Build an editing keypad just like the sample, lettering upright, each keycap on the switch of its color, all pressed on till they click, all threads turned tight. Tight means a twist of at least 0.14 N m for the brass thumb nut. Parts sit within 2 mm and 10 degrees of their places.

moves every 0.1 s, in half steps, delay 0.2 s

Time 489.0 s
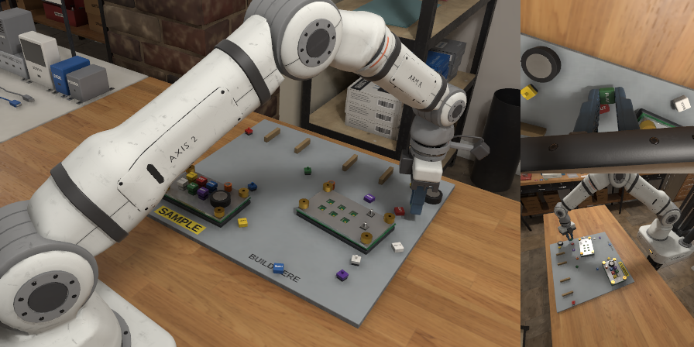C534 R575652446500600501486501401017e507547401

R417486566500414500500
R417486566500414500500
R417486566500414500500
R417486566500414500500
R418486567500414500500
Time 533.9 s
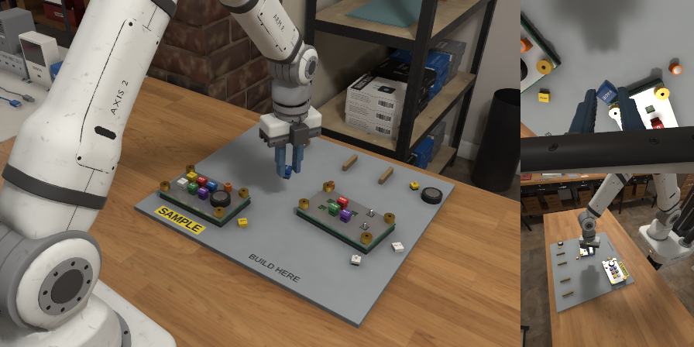C534 R517642457499600500587501550024e475521403

R604498446500394497500
R587510456500412497500
R563522468499436498500
R533518484499466498500
R511508495500488500500
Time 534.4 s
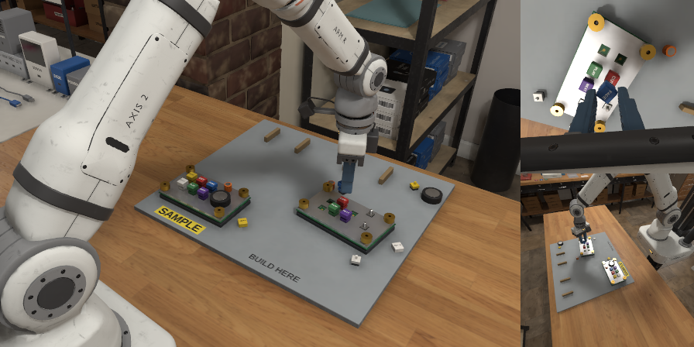C534 R545642443500600499508501600024e490526397

hold
hold
R498516501
R497532500
R497534500
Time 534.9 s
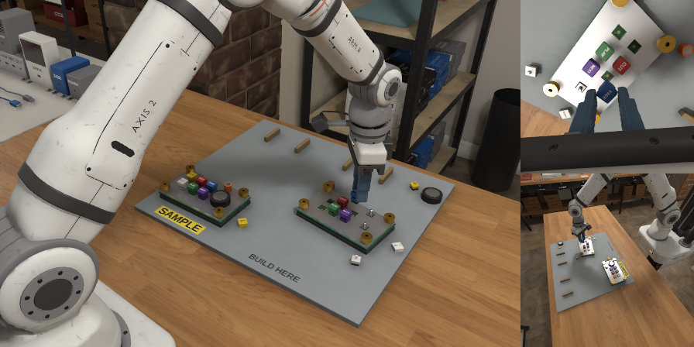C534 R548644442500600499498501600024e491527397

R500526500
R500516500
R500512500
R499508498
R499508498
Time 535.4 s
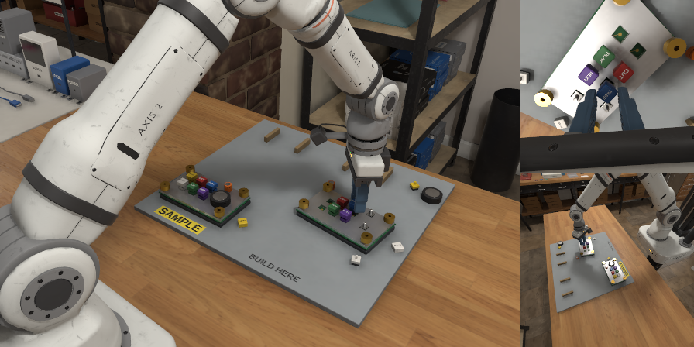C534 R548651442500600499498501600024e493530399

R500512500
R500516500
R500518500
R500522500
R500522500
